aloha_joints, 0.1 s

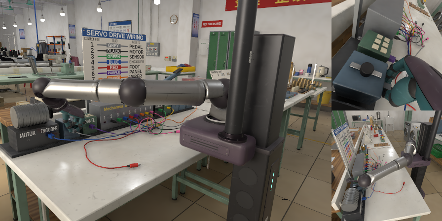R joints -62 87 -83 35 45 100 125, 583 345 61, 21 -4 -98, -12 -99 1, 9, tips 11 35 123, 22 58 125, 8 61 125, -10 43 56, -22 42 51. Torso joints 641. Base. Camera -341 811 403, 63 -74 -25, -75 -66 4
[-1.078, 1.526, -1.451, 0.618, 0.789, 1.743, 2.184, 0.10, 0.011, 0.035, 0.123, 0.022, 0.058, 0.125, 0.008, 0.061, 0.125, -0.010, 0.043, 0.056, -0.022, 0.042, 0.051, 0.641, 0.000, 0.000, 0.000]

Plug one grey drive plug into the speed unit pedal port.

[-1.138, 1.525, -1.462, 0.716, 0.777, 1.670, 2.104, 0.00, 0.019, 0.068, 0.108, 0.020, 0.042, 0.118, 0.006, 0.045, 0.118, -0.010, 0.043, 0.056, -0.021, 0.042, 0.051, 0.641, 0.000, 0.000, 0.000]
